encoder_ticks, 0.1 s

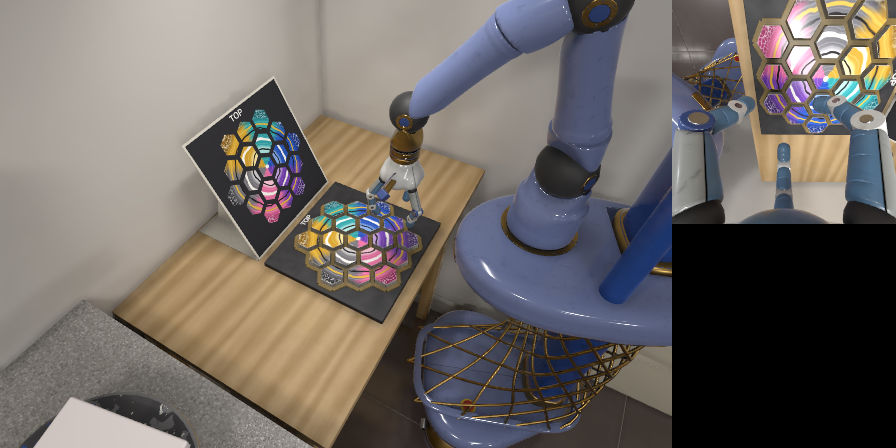R joints -42 11 -44 135 13 39 39, 367 5 162, -1 1 -100, 63 -77 -1, 74, tips 0 -45 147, 39 22 146, -39 23 147. Torso joints 579. Base. Camera 374 728 892, 12 -66 -74, -99 -17 -1
1575,2169,1549,3579,2191,2489,2492,74,0,-45,147,39,22,146,-39,23,147,579,0,0,2048

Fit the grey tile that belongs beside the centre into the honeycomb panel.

done
